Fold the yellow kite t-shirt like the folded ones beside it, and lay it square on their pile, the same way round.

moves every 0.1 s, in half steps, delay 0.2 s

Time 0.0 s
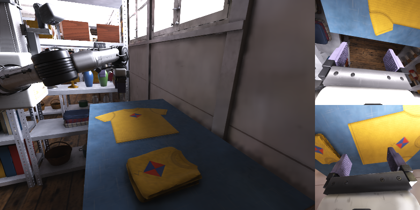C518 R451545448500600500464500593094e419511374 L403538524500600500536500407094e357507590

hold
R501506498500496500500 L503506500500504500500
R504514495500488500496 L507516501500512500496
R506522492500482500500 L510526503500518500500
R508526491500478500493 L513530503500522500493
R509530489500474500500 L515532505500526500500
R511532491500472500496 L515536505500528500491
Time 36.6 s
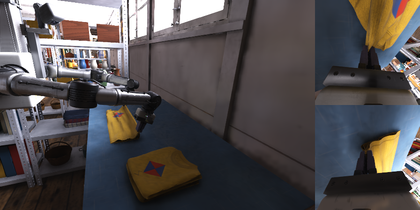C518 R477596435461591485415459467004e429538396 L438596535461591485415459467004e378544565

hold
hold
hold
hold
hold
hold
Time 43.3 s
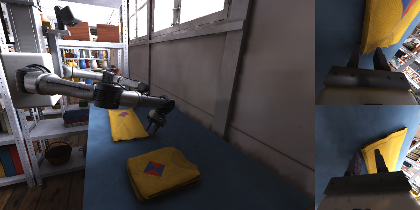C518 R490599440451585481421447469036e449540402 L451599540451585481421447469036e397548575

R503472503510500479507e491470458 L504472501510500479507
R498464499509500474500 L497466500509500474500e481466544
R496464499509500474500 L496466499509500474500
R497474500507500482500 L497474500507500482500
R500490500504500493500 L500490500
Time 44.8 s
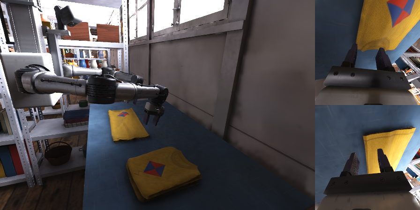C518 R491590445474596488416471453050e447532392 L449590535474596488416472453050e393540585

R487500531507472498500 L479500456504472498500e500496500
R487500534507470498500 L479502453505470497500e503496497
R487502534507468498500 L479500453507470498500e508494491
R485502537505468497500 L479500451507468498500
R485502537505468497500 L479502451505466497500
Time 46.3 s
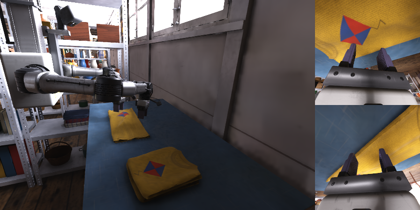C518 R477592474492599491484489402057e450533403 L434592497493599491483490402056e399539574

R477506536507468498500 L491506458505468497500e517492462
R478506532507470498500 L492506459507470498500e514496465
R480506530507472498500 L493506462507472498500e513496466
R481506528505474497500 L494506466504474498500
R481508526504476498500e503498515 L496506471504476498500
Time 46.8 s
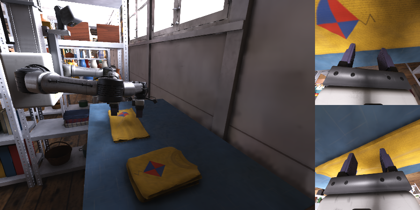C518 R472594483497600495512495401060e451535407 L432594486497600495512496401059e404539565

R481506526504478498500 L498506472504478498500
R483506520504480498500 L499506473504480498500
R483506517504482498500 L499506476504482498500
R488504511503488500500 L499504486503488497500
hold
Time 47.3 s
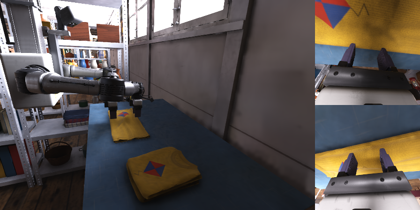C518 R467596489500600499532499405060e451535411 L431595478499600499533499405059e406539556

L500500500500498500500
R502500501
hold
R500510500 L502510501
R501522498 L503522503
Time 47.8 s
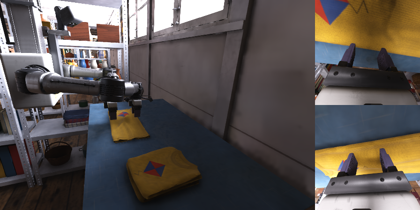C518 R466596490500600500536500407060e451535411 L431596477500600500537500407059e407539554

R501532498 L503532503
R498534499 L502534501
R498528499 L502528501
R500518500 L502518501
R500512500 L500512500
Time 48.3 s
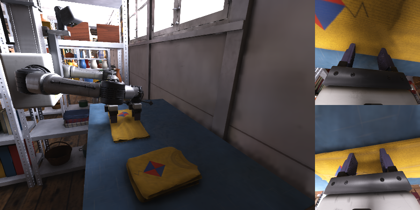C518 R466603490500600500536500407060e451539412 L431602477500600500536500407059e406543554

R500512500 L500510500
R500512500 L500510500
R500512500 L500512500
hold
R500506500 L500504500
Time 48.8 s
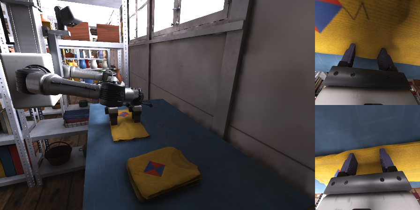C518 R466606490500600500536500407060e451541412 L432606477500600500536500407059e406545554

hold
hold
R500506500500500500494 L500504500500500500495
hold
hold
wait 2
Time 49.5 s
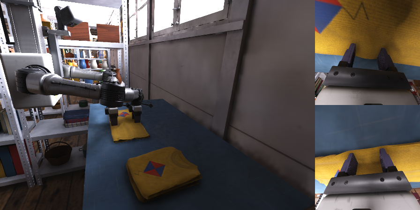C518 R466606490500600500536500407059e451541412 L432606477500600500536500407055e406545554

L497504500
R498506499500500500495 L497504500500500500494
hold
hold
hold
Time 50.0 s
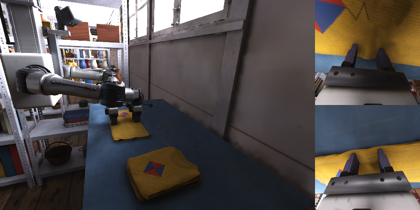C518 R466606490500600500536500407049e451541412 L432606477500600500536500407049e406545554

R498506499500500500494 L499504502499500502495
hold
L497504500
hold
R498506499500500500495 L497504500500500500495
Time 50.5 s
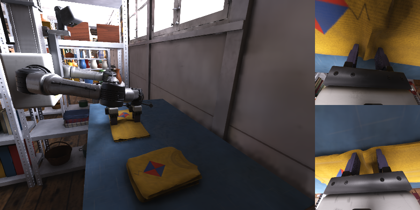C518 R466606490500600500536500407044e451541412 L432606477500600499536499407044e406546554

hold
hold
hold
R497506500500500500494 L497504500502500501494
hold
hold
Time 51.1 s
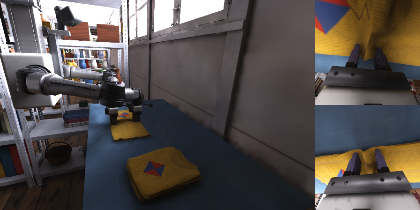C518 R466606490500600500536500407035e451541412 L432606477500600499536499407035e406546554

hold
R498506499500500500495 L497504500500500500495
hold
hold
R498506499500500500494 L497504500499500502495
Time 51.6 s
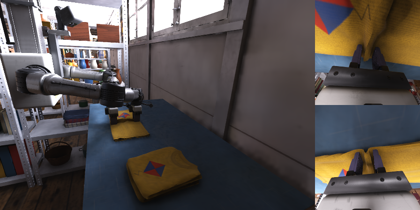C518 R466606490500600500536500407029e451541412 L432606477500600500536500407029e406545553

hold
hold
R496506499500500500495 L497504500500500500494
hold
R498506499
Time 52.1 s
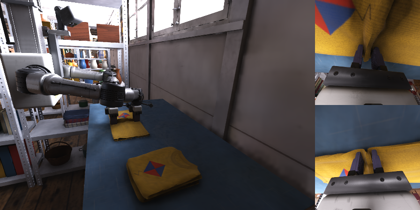C518 R466606490500600500536500407020e451541412 L432606477500600499536499407021e406545554

R498506499499500502493 L497504500500500500494
hold
hold
R498508499500500500495 L497504500500500503495
hold
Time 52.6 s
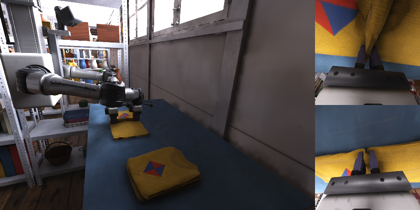C518 R466606490500600500536500407014e451541412 L432606477501600500536499407014e406545554

hold
L499506502500500500500
R496508499498500499496 L499506502500500500494
L497506500500500500494
L496506502
hold
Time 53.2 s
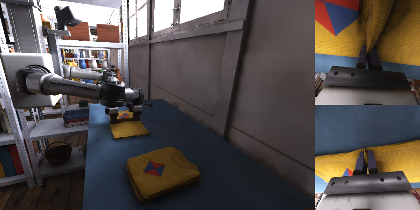C518 R466606490500600500536500407008e451541412 L432606477500600499536499407009e406545554

hold
R498508499
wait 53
R497498497 L496496502
R497488497 L496488502
R498480499 L497480500
R500474500 L500474500
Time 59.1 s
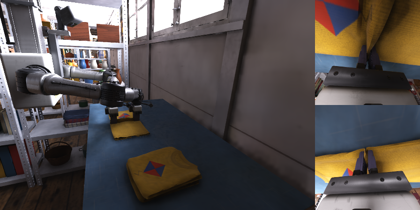C518 R466605490500600500536500407008e451541412 L432605477500600499536499407009e406545554

R502470501 L502470501e503476500
R502466501 L502468501
R500464500 L500466500
R500464500 L500464500
R500462500e501474498 L500462500
